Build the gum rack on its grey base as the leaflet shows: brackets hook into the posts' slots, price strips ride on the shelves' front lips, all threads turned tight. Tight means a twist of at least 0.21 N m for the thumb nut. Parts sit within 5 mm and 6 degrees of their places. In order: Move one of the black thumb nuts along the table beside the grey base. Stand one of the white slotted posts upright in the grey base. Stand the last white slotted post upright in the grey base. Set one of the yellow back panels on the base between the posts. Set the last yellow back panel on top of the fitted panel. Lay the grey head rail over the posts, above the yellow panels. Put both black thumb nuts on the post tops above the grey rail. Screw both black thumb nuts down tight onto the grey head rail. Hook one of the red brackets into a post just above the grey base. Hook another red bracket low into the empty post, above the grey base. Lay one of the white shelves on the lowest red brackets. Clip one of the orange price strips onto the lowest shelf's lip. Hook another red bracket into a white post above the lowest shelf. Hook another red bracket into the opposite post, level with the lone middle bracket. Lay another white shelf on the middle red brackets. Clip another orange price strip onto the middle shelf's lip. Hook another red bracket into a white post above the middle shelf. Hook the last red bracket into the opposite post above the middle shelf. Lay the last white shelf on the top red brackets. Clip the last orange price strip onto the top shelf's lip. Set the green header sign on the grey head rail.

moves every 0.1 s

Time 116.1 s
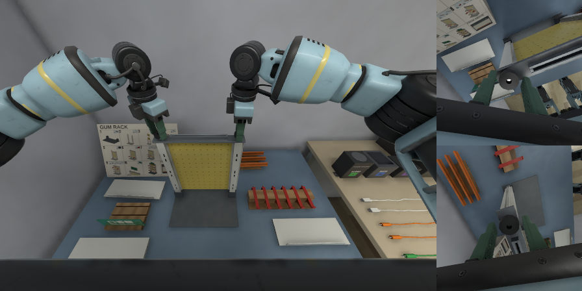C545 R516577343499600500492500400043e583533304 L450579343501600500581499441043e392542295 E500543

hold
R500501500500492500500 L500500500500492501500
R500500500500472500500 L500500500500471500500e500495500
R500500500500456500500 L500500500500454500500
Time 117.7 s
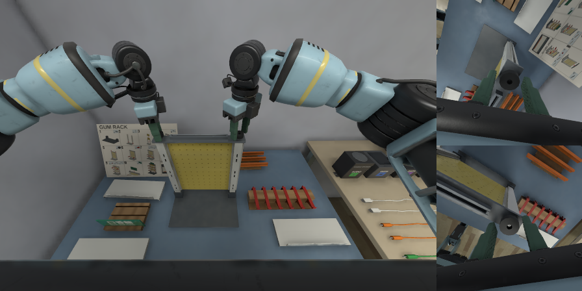C545 R516577342500600501566500575043e582537305 L450579342500600499462500592043e392538294 E500543

R500501500500448500500e500501500 L500500500500446500500
R500500500500449500500 L500500500500446500500
R500499500500449500500 L500499500500447500500
R500501500500449500500 L500500500500447500500
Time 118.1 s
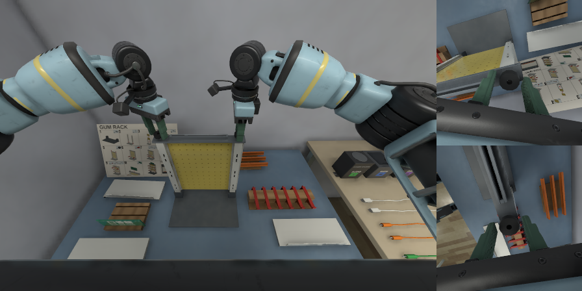C545 R517577342499600500495500600043e582538305 L450579342500600499407501537043e392538294 E500543

R500500500500448500500e500500500 L500500500500446500500e499494499
R500500500500448500500 L500500500500447500500
R500499500500449500500 L500500500500447500500
R500501500500449500500 L500500500500447500500
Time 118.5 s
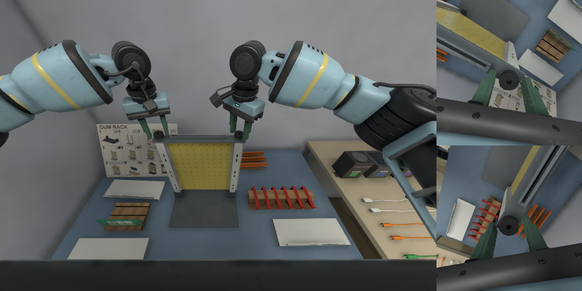C545 R517577342499600500427500568043e582539305 L450579342501600500409500459043e392536293 E500543

R500500500501449500500e500500500 L500500500500446500500
R500500500501448500500 L500500500500455500500
R500499500500448500500 L500500500500476500500
R500500500500457500500
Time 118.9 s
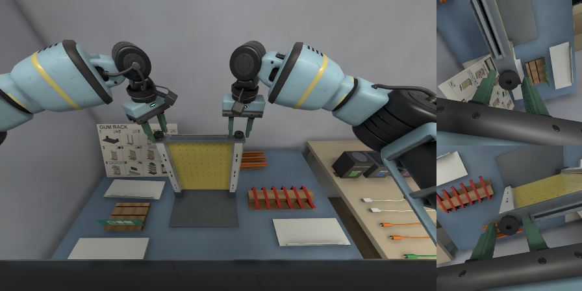C545 R516577343499600500400499497043e582540305 L450579342501600500449500414043e392535293 E500543

R500500500500477500500 L500500500500499500500
hold
hold
R499502500500500500484 L500500500500500500484
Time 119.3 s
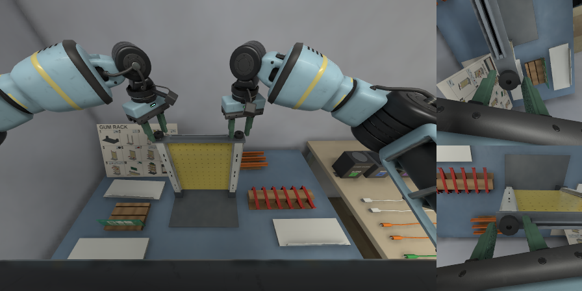C545 R517577342499600500403499477043e582541305 L450579342501600500450500413043e392535293 E500543

R499503500 L501501501
R500503500
R500502500500504500500 L500501500500504500500
R500502500500522500500e501497499 L500501500500523500500
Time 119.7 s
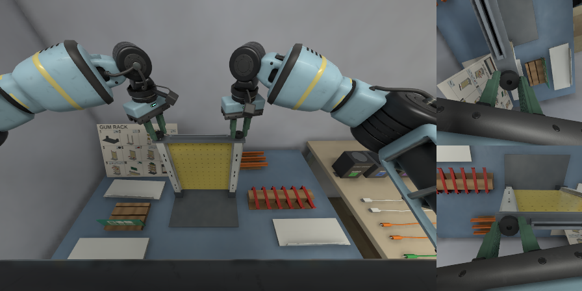C545 R516578343499600500402499478029e582541305 L450579343501600500448500414030e392536294 E500543

R500502500500541500496 L500501500500543500496
R500502500500550500500 L500501500500552500500
R500502500500552500500 L500501500500553500500
R500502500500553500500e501497500 L500501500500554500500
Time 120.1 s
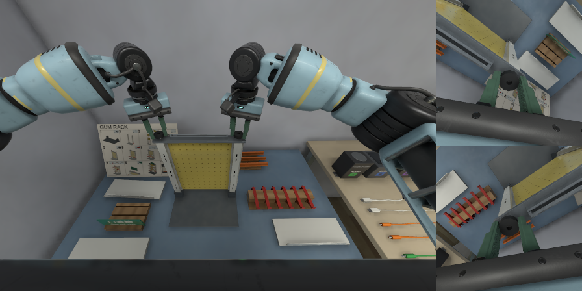C545 R516578343500600501410499544029e582540305 L450579343500600500405500468029e392537294 E500543

R500502500500552500500 L500501501500554500500
R500502500500552500500 L500501501500553500500e500500500
R500502500500552500500 L500501500500553500500
R500502500500552500500 L500501500500554500500
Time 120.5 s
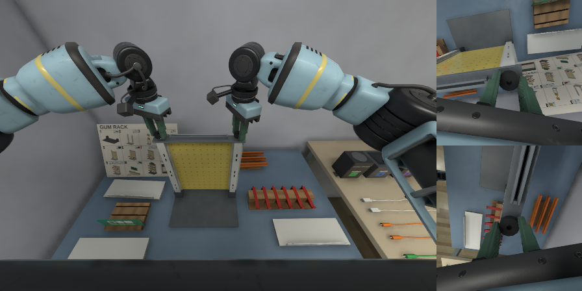C545 R516578343500600501467499594029e582539305 L450579343500600499411500546029e392538294 E500543

R500502500500553500500e501497500 L500500500500554500500
R500502500500553501500 L500500500500554500500
R500502500500552501500 L500500500500554500500
R500502500500552500500 L500500501500554500500
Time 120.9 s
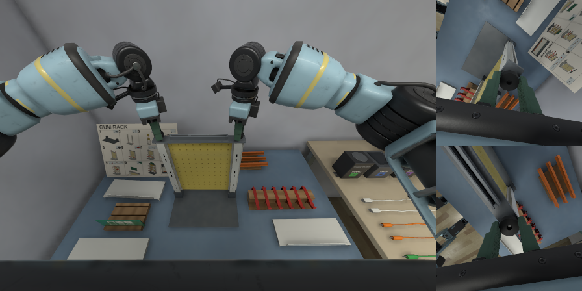C545 R516578342499600501542499591029e583538305 L450579342500600500472500596029e392539294 E500543

R500502500499552500500e499496499 L500500500500553500500
R500502500499552500500 L500500500500553500500
R500502500500553500500 L500500500500554500500
R500502500500552500500 L500500500500554500500
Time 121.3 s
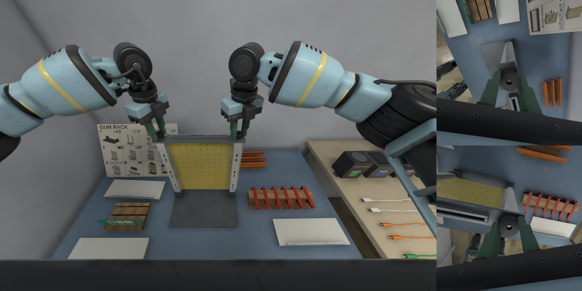C545 R516578343500600500594500534029e582537305 L450579343500600500550500587029e393541295 E500543

R500502500500552500500e501497499 L500500500500553500500e500499500
R500501500500552500500 L500500500500553500500
R500501500500552500500 L500500500500553500500
R500501500500551500500e502497499 L500500500499554500500
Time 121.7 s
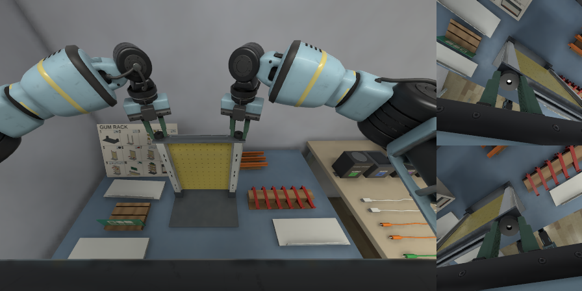C545 R516578343500600500591500459029e582536305 L450579343500600500597500525029e392541295 E500543

R501501500500552500500 L500500500499554500500
R501501500500552500500 L500500500500554500500
R500501500500551500500e501496499 L500500500500550500500
R500501500500551500500 L500500500500531500500
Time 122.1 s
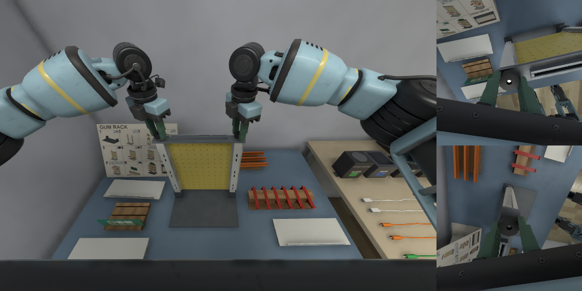C545 R516578342500600500536500407029e583534304 L450579342500600500586500449029e393542295 E500543

R500501500500548500500 L500500500500511500500
R500501500500531500500
hold
hold
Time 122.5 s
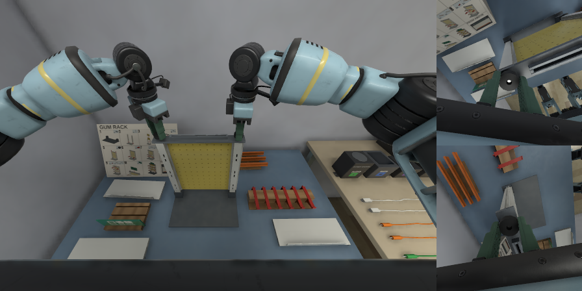C545 R516578342500600500491500400029e583534304 L450579342500600500580500440029e393542295 E500543

R500501500500500500500
hold
hold
R500501500500499500514 L500500500500500500514
hold
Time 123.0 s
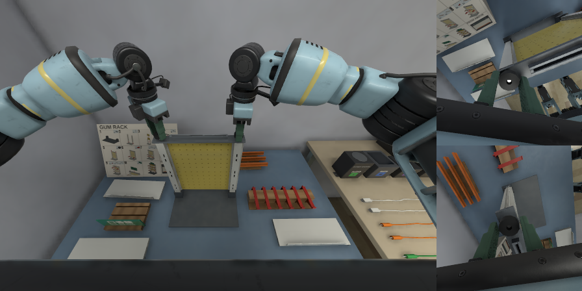C545 R516578342500600500490500400042e583534304 L450579342500600500580500440040e393542295 E500543

hold
hold
R500500500500496500500 L500500500500496500500
R500500500500479500500 L500500500500478500500
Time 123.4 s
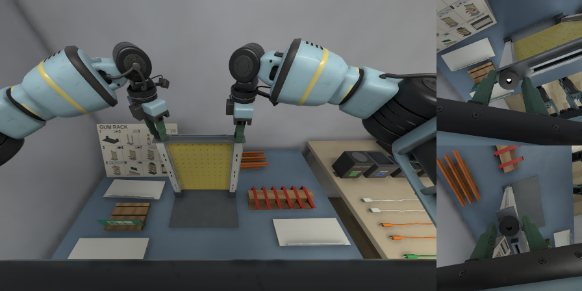C545 R516578342500600500497500400043e583534304 L450579342500600500584500446043e393542295 E500543

R500500500500460500500e500500500 L500500501500458500500e500496500
R500500500500450500500 L500500500500448500500
R500500500500448500500 L500500500500447500500
R500500500500448500500 L500501500500447500500
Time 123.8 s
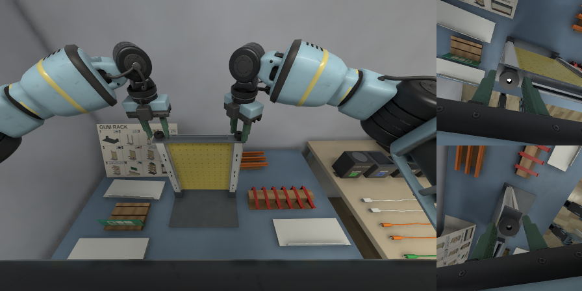C545 R516578342500600500565500424043e583535304 L450579342500600500598500519043e393541295 E500543

R500500500500448500500e500502500 L500501500500446500500
R500500500500448500500 L500500500500446500500
R500500500500449500500 L500500500500447500500
R500501500500449500500 L500501500500447500500e499496499
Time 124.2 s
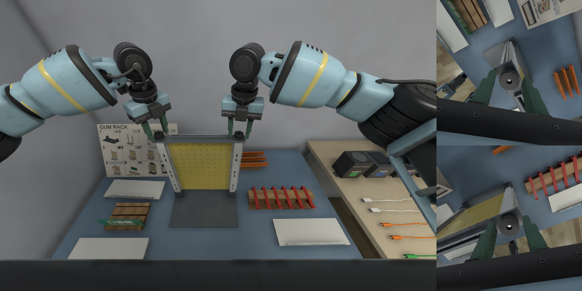C545 R516578342499600500600501491043e583537305 L450579343500600499555501584043e393541295 E500543

R500501500500448499500 L500500500500446500500
R500500500500448499500e499500500 L500499500501446500500
R500500500500448500500 L500500500500447500500
R500500500500449500500 L500500500500447499500
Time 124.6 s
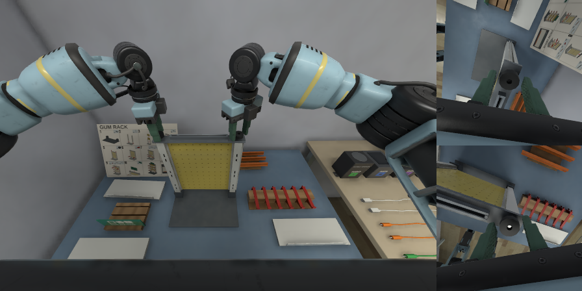C545 R516578343500600501577500564043e583538305 L450579343500600499478501597043e393539294 E500543

R500500500499448500500 L500501500500446500500
R500500500500448500500e499500501 L500501500500446500500
R500500500500449500500 L500500500500447500500
R500500500500448500500 L500500500500446500500e499495499
